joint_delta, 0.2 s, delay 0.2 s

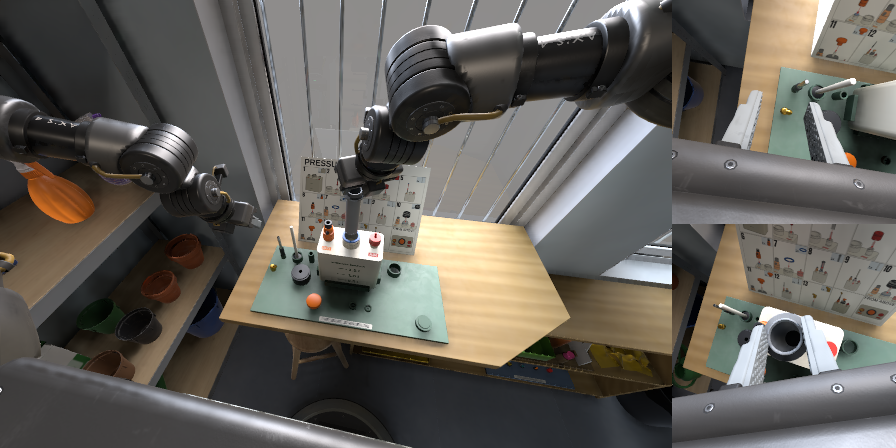R joints 118 4 -101 106 -64 -8 -15, 545 49 360, 49 27 -83, 49 -87 0, 34. L joints 116 50 -126 132 -60 -27 -16, 508 319 235, 51 -1 -86, -2 -100 0, 43. Torso joints 790. Base. Camera 129 15 686, 67 12 -73, 18 -98 0

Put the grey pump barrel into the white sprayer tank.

R491501497504504489501467 L500501500500501500499500 B500500500
